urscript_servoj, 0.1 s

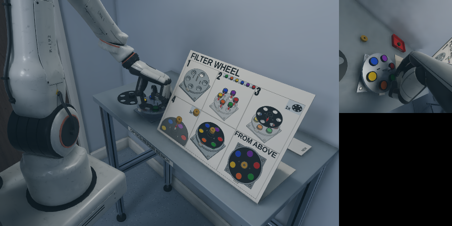R joints -20 7 128 -68 66 78, 484 6 902, -21 -18 -96, 67 -74 0, 7, tips 25 45 155, 26 84 157, 9 64 91, -14 61 80, -31 59 73. Torso joints 488. Base. Camera -191 -490 1408, 71 46 -53, 55 -84 0
servoj([-0.3538, 0.1205, 2.2417, -1.1916, 1.1481, 1.3696])
rq_move(242)
set_thumb([0.025, 0.045, 0.155])
set_index([0.026, 0.084, 0.157])
set_middle([0.009, 0.064, 0.091])
set_ring([-0.014, 0.061, 0.080])
set_little([-0.031, 0.059, 0.073])
set_torso([0.488])
set_base([0.000, 0.000, 0.0000])

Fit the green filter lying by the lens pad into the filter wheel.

rq_move(254)
set_thumb([0.025, 0.050, 0.153])
set_index([0.026, 0.079, 0.155])
set_middle([0.009, 0.064, 0.090])
set_little([-0.031, 0.060, 0.072])
set_base([0.000, 0.000, -0.0004])
